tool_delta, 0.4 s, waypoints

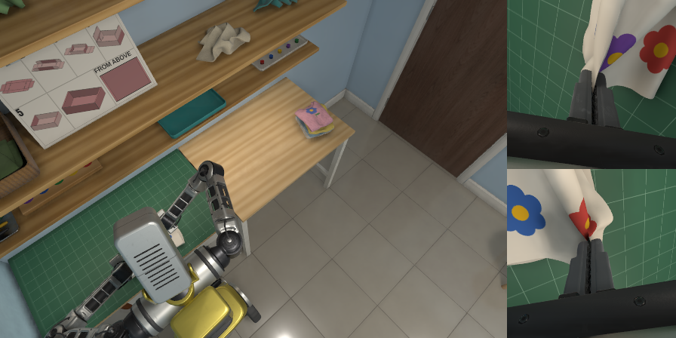R -463 1452 555, -33 89 32, -64 -46 62, 2. L -631 1450 360, -41 83 39, 59 56 -58, 3. Base. Camera 2303, -2 86 50, 100 3 0

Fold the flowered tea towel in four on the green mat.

R499514527494500500498 L499486515511500500497 B500500500
